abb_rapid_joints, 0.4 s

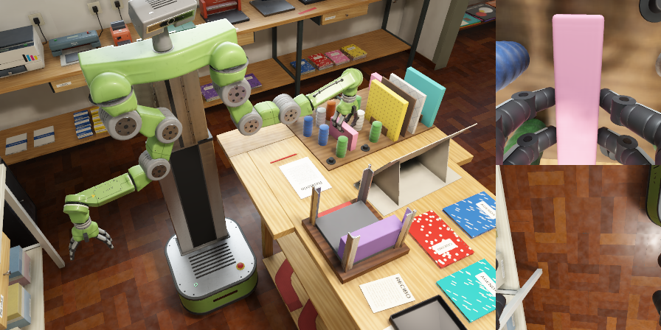R joints 80 -55 69 77 149 101 -22, 128 -473 806, 2 -14 -99, 0 99 -14, 126, tips 18 -74 147, 18 74 147, -18 74 147, -18 -74 147. L joints 89 17 57 33 51 -136 -123, 86 720 959, 0 0 -100, -9 100 0, 30, tips 18 22 147, 18 -24 147, -18 -24 147, -18 23 147. Torso joints 745. Base. Camera 1173 -167 2070, -67 25 -70, 40 92 -6
T_ROB_R: MoveAbsJ [80.4,-54.9,69.5,77.4,148.7,101.3,-21.9], vmax, fine, tool0;
T_ROB_R: g_MoveTo 126.1;
T_ROB_R: Set_thumb [18.4,-73.9,146.7];
T_ROB_R: Set_index [18.4,73.7,146.7];
T_ROB_R: Set_middle [-18.4,73.7,146.7];
T_ROB_R: Set_ring [-18.4,-73.7,146.7];
T_ROB_L: MoveAbsJ [89.3,16.6,57.2,33.2,51.3,-136.4,-122.9], vmax, fine, tool0;
T_ROB_L: g_MoveTo 29.7;
T_ROB_L: Set_thumb [18.4,21.6,147.4];
T_ROB_L: Set_index [18.4,-24.1,147.2];
T_ROB_L: Set_middle [-18.4,-23.6,146.8];
T_ROB_L: Set_ring [-18.4,22.9,146.6];
Set_torso [744.6];
Set_base [0.0,0.0,0.0];

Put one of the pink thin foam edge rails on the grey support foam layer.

T_ROB_R: Set_thumb [18.4,-73.8,146.7];
T_ROB_R: Set_index [18.4,73.6,146.7];
T_ROB_R: Set_middle [-18.4,73.6,146.7];
T_ROB_R: Set_ring [-18.4,-73.6,146.7];
T_ROB_L: g_MoveTo 11.1;
T_ROB_L: Set_thumb [18.4,11.6,143.5];
T_ROB_L: Set_index [18.4,-10.0,142.5];
T_ROB_L: Set_middle [-18.4,-10.1,142.7];
T_ROB_L: Set_ring [-18.4,11.6,142.6];
Set_base [-0.1,0.1,0.0];
